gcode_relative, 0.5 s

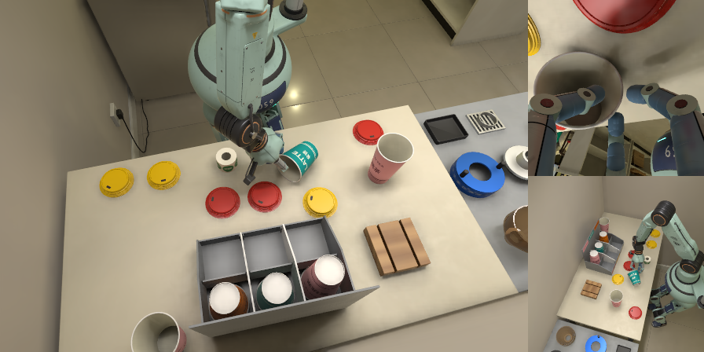R 268 -117 56, 1 43 -90, -100 -1 -2, 27, tips 0 -22 147, 18 10 147, -19 11 146. Base. Camera 637 -426 823, -39 28 -88, 58 82 0

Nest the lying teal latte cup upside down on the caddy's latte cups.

G91 G1 X26.8 Y9.0 Z43.1 A-11.5 B-10.3 C3.5 S81.4
M100 (thumb) 0.0 -24.3 0.0
M100 (index) 21.4 12.7 0.0
M100 (middle) -21.3 11.9 0.0
